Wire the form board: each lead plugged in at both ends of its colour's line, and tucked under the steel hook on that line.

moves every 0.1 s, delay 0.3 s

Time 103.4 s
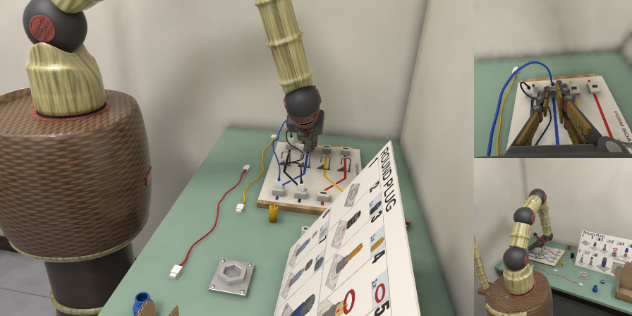C526 R552617517522570568596498471015e492475472

R498513501503501500500
R498513502502501500500
hold
hold
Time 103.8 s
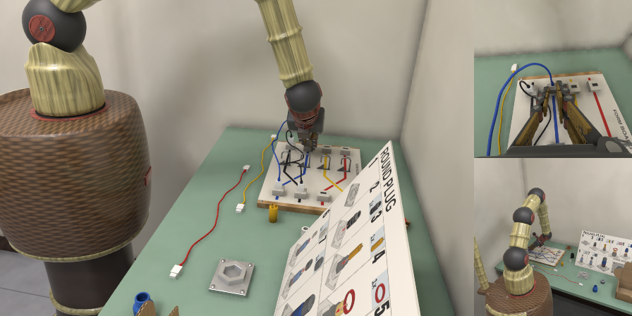C526 R552617517522570568596498471015e492475472

R498506501498500500517
R498501500500500500500
R498500500
R498499500
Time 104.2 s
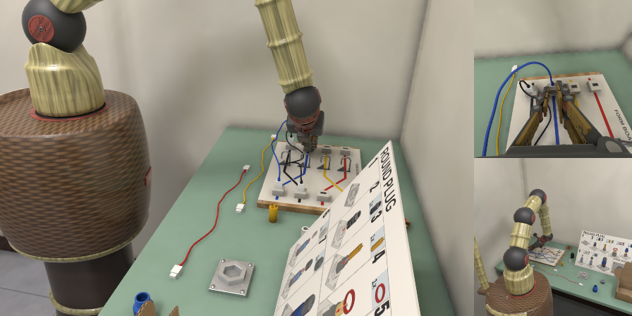C526 R552618517522567570596499471015e493477471

R498497500
hold
hold
hold
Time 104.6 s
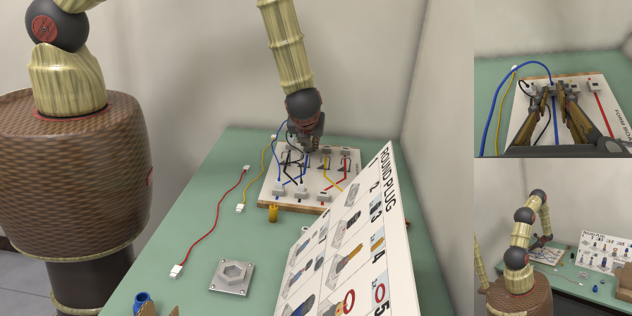C526 R553618517522567571596499471027e492477470

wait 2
R499496498500500500510
R498492496
R497486492499500500500
R497480488498500500500
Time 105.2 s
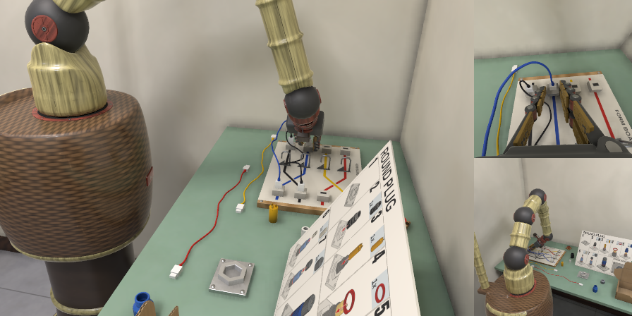C526 R552618517522568570596499471032e492476471

R497473482496499501500
R498469476494499502500
R500467469493499502500
R501469463493498503500
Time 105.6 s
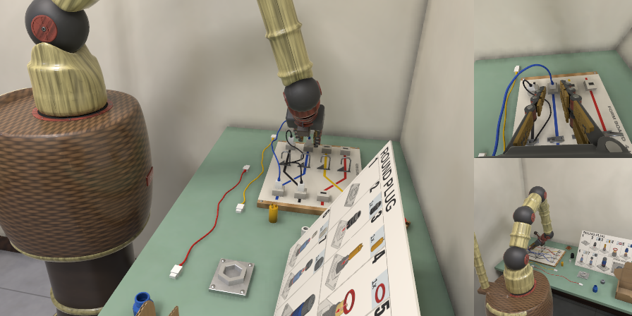C526 R551612513522569569596498471035e489472469

R503473459492498503500
R504478456491498503500
R505484454491498503500
R504489453492499503500
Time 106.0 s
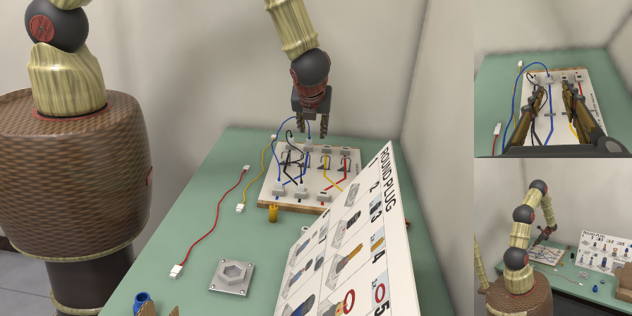C526 R552599498518577561596499473042e481459464

R504493453492499503500
R504493456492499502500
R503495462493498502500
R502496469494499502500
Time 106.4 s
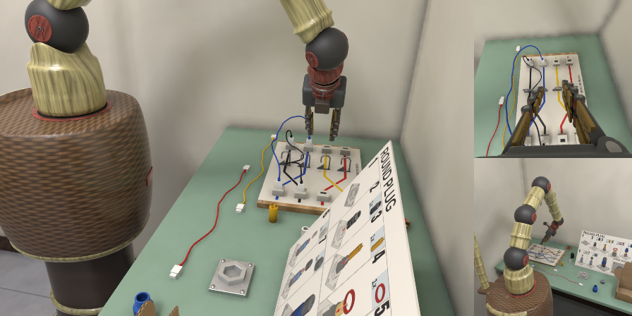C526 R554594482515583553597499474042e478456460

R501497478495499501500
R501497487
R500498494
R499499498499500501500
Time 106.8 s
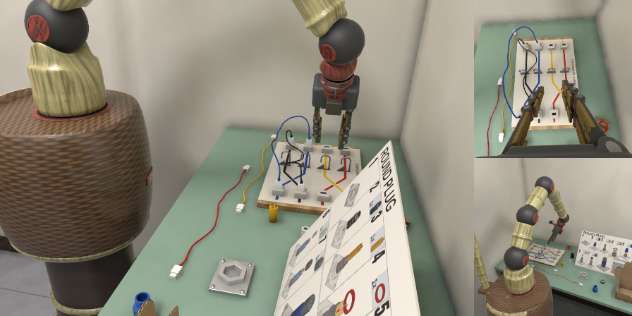C526 R555593467512588546597500476042e477455455

hold
R499498501
hold
hold
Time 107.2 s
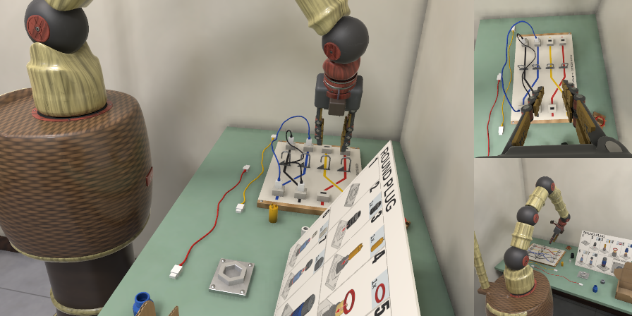C526 R556592465511589544597500477042e477455454

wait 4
R499498501
hold
hold
hold
R496499504500500500482
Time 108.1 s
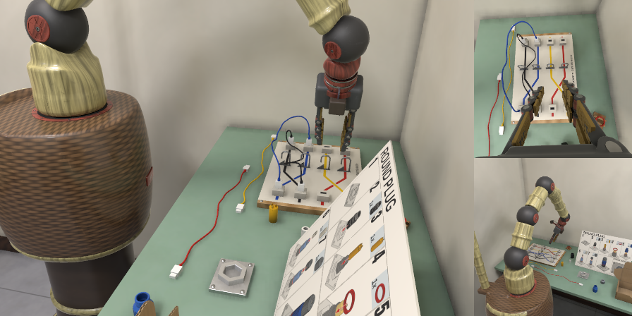C526 R556592465511589544597500477042e477455454

R491500509
R483500518
R476500525500499499500
R469500533
R466500536501499500500
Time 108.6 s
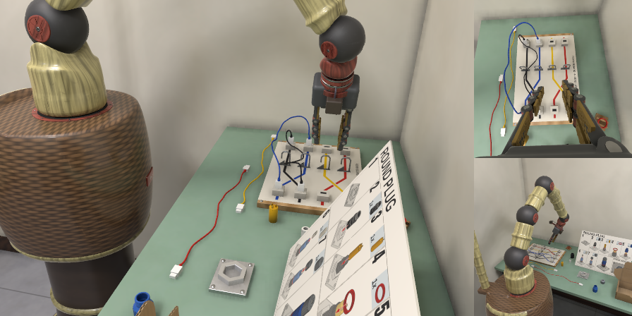C526 R554593467511589544597500477042e477454455

R465502538
R466503536500499500500
R468507534
R472510530501499501500
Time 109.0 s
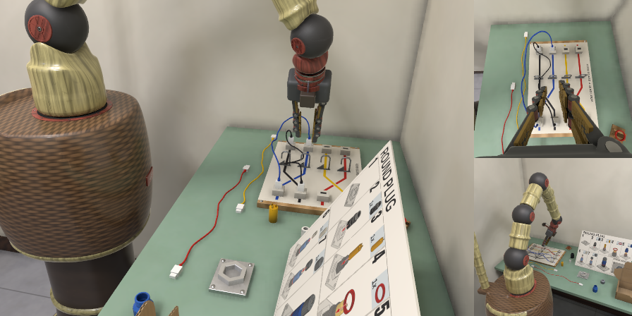C526 R541593481511589544597499478024e472449461

R478515525501499501500
R486518519501499500500
R493517513
R497515509
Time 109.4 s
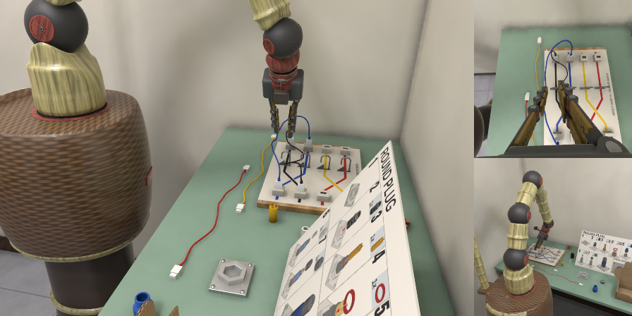C526 R529597494510589544598500479024e468446469

R499509505
R498506503
hold
hold
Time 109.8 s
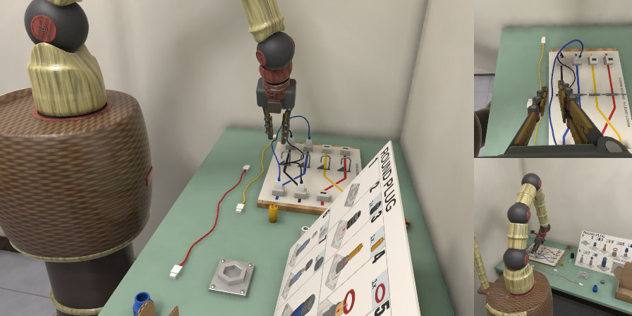C526 R527605500510589545598500479024e471450472

R500498499
hold
hold
hold
hold
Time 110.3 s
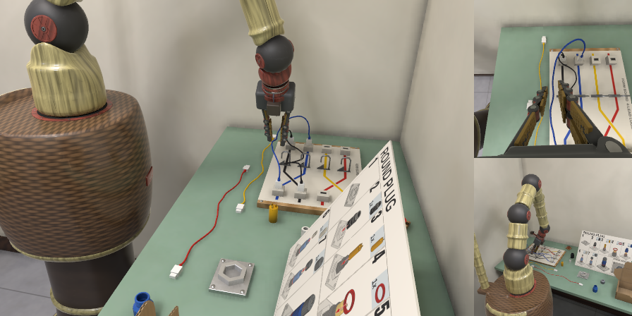C526 R527606501510589545598500479024e472451472

hold
R499498498
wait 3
R499499499500500500476
hold
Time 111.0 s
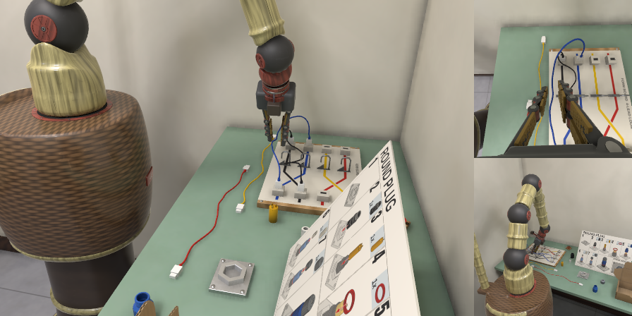C526 R527606500510589545598500479024e472451472

hold
hold
hold
hold
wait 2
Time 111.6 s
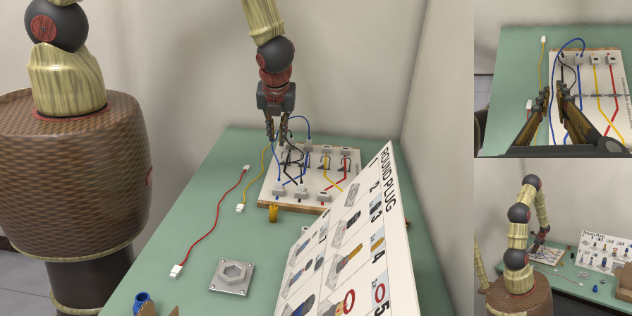C526 R527606500510589545598500479011e472451472

hold
hold
hold
hold
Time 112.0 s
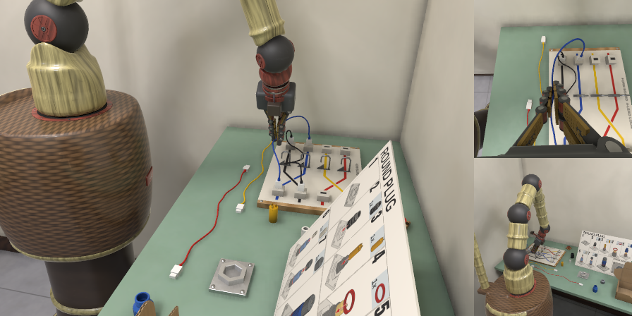C526 R527606500510589545598500479002e472451472

R501498497498499502500
R503498494496499504500
R508498490492498506500
R511498487488498507500
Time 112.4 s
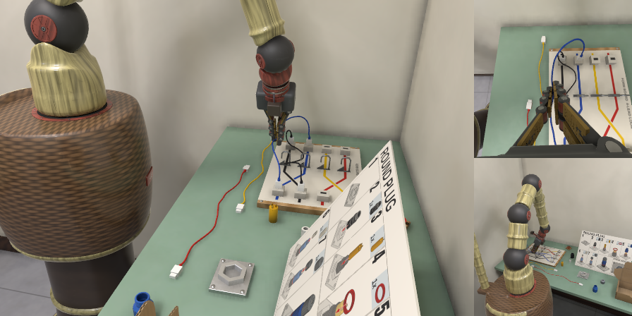C526 R527606500510589545598500479002e472451472

R513497484484499507500
R513498483482500505500
R513498483481501502500
R513498484482502500500
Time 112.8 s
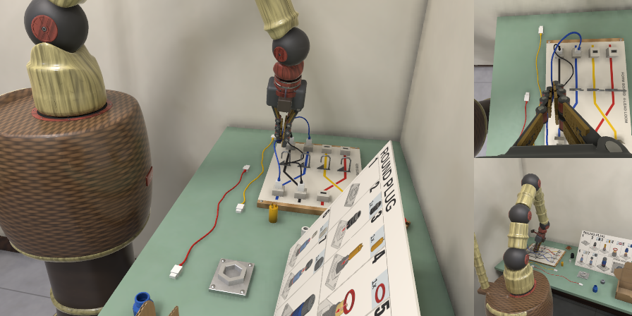C526 R531606496501594533598506481002e475451474

R511502487484502498500
R508508489488501497500
R503516494493501498500
R501522497
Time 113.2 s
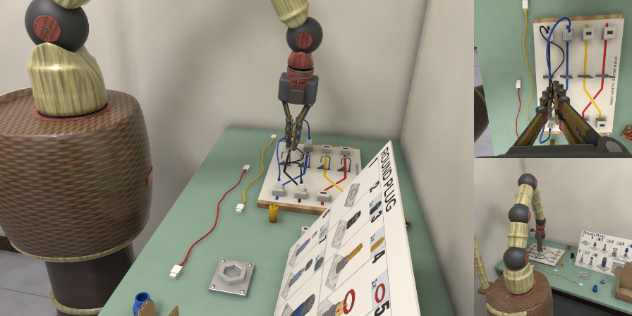C526 R537605490498600509597504478002e477451479

R499525499499500500500
R499524499
R500520499
R502515499500501499500
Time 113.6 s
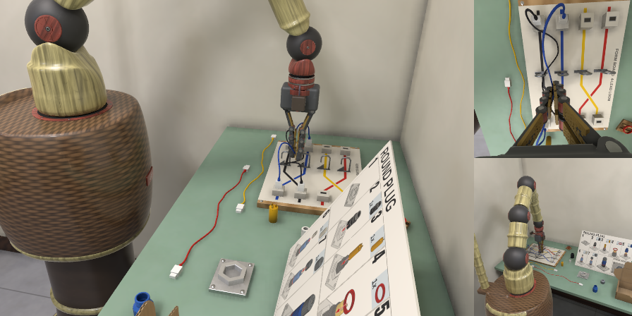C526 R539613488500600500597500477002e480455483

R506508497500503499500
R510502496500504499500
R513499495500505500500
R513499494500505500500
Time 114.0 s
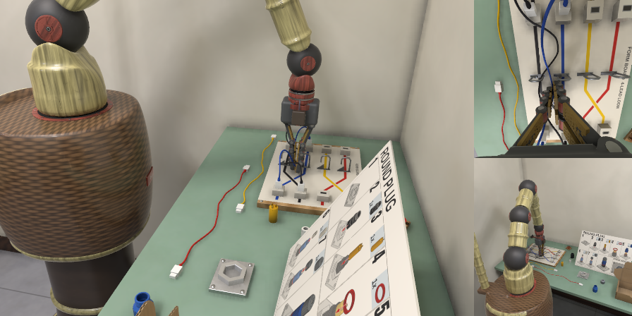C526 R540622487500600500597500475002e486462483

R512499491
R511498488500500499500
R510498485500496500500
R510498485500494500500
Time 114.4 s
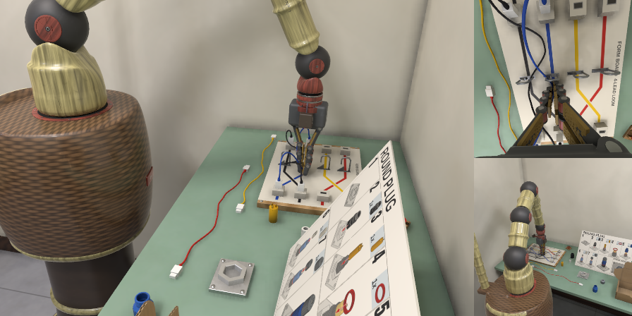C526 R545622486500600500595500470002e488464482

R511498488500493500500
R513498492500493499500
R514498497500494500500
R514499500500494500500
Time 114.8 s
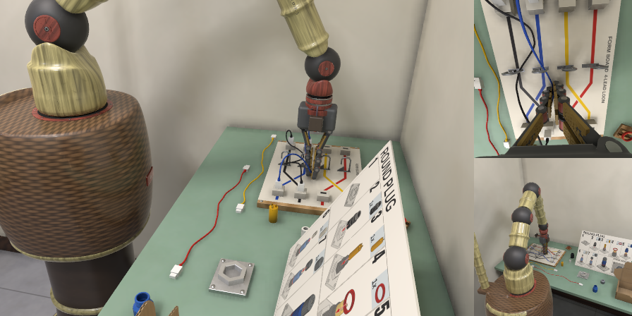C526 R550622480500600500597500475002e489466479

R512498501
R507498501500497499500
R503498500
hold
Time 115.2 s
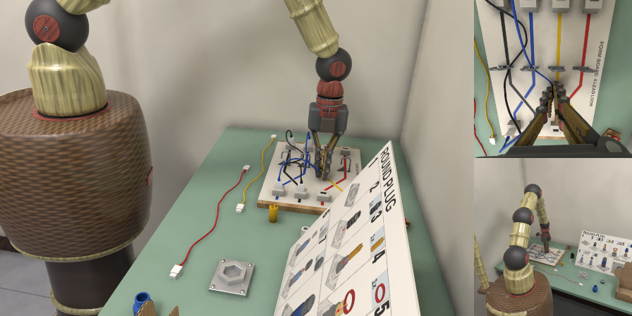C526 R556622479500600500599500484002e492469478

hold
hold
R499499499500500500520
hold
hold
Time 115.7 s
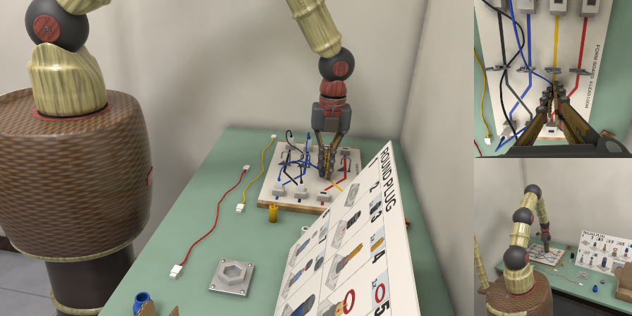C526 R557622480500600500599500486002e492470478

hold
hold
hold
hold
hold
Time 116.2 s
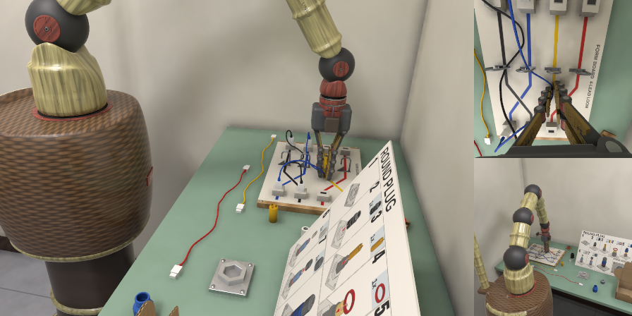C526 R557622480500600500599500486013e492470478

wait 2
R499495499
R499492499501500500500
R499486500502500499500
R499481500504501499500
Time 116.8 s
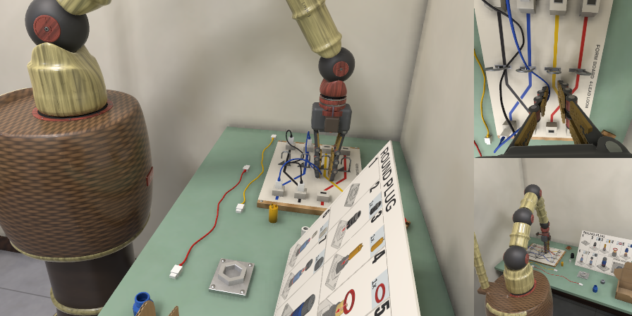C526 R557622480500600500599500486022e492470478

R498475498508501499500
R497472497511502499500
R495472494515502498500
R493473492517502497500
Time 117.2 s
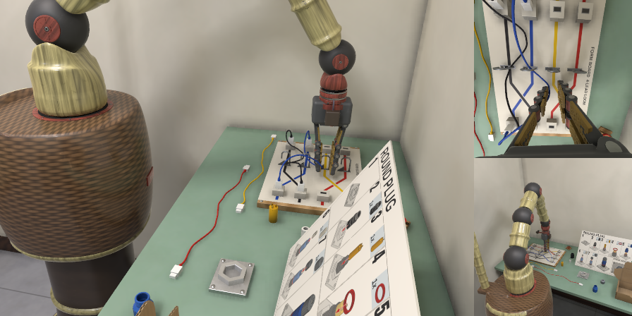C526 R557616480501600504599499485022e490466477

R489476488519502497500
R488479485519503497500
R485484482519503497500
R486487481518503496500
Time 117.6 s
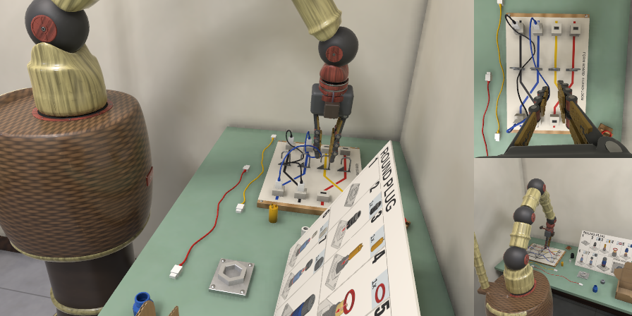C526 R555606478505597524598499482022e484459469

R486490483516502496500
R489492486513502497500
R492495490509501498500
R494497494506501499500
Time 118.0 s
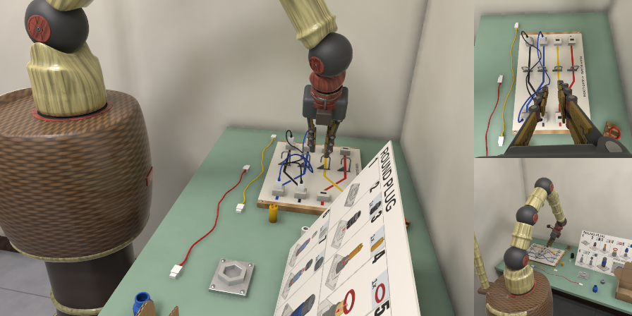C526 R550600471511587547598499478022e479457456

hold
hold
hold
hold
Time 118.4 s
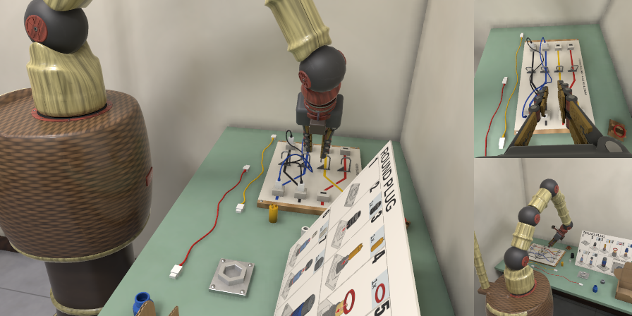C526 R547598467514581557597499476022e478458448

hold
hold
hold
R498499501
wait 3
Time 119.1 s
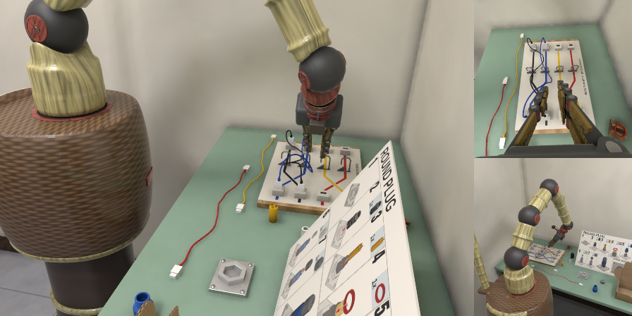C526 R547598467514581557597500477022e478458448

R499497505500499500510
R498495509
R496494514500497498500
R495493518499495497500
R495491521499492495500
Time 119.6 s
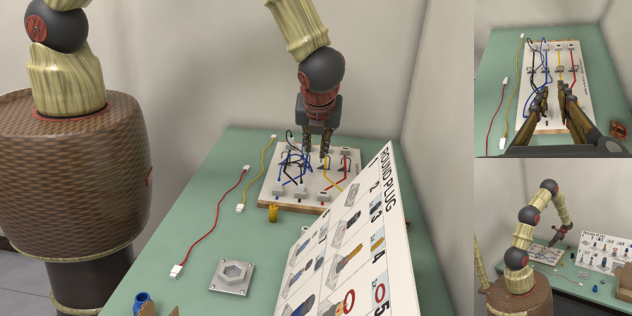C526 R547598467514581557597500477022e478458449

R496490523499489493500
R495492522499486491500
R495495520498484490500
R496496517498484489500
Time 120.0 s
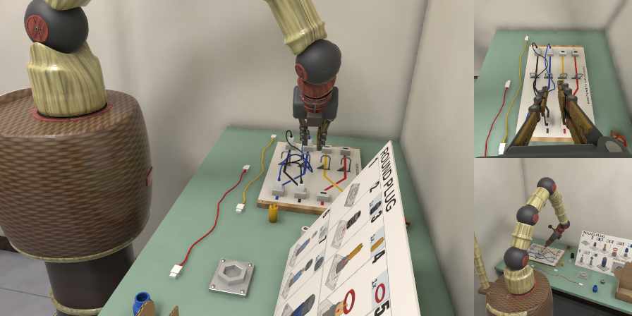C526 R546596474513581557599495484022e476456453

R496497517499483489500
R495498518499483489500
R495499519499483490500
R495499519499484490500
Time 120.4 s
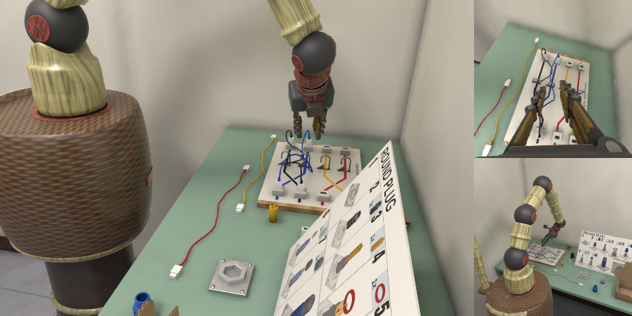C526 R544594482512581558598482505032e475454457

R495500518499484489500
R495500518499484489500
R495500518500484489500
R496500518500484489500
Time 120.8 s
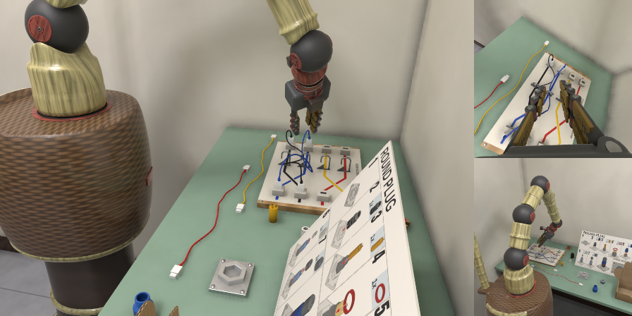C526 R543594490510580559590468528032e475454461

R496500517499484489500
R496500517499484489500
R495500518499483489500
R494501518500483489500
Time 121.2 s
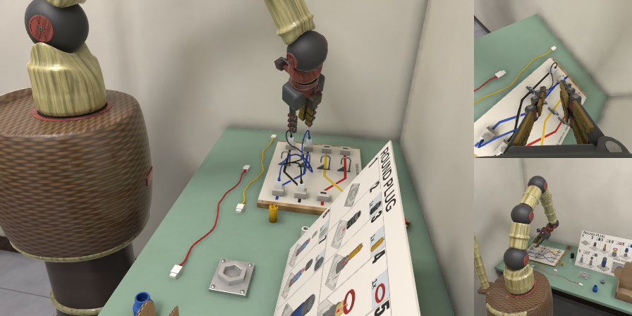C526 R541595498509579561575455548032e475454465

R496500518500484488500
R496500517500484489500
R495499517500484489500
R495499518500484489500
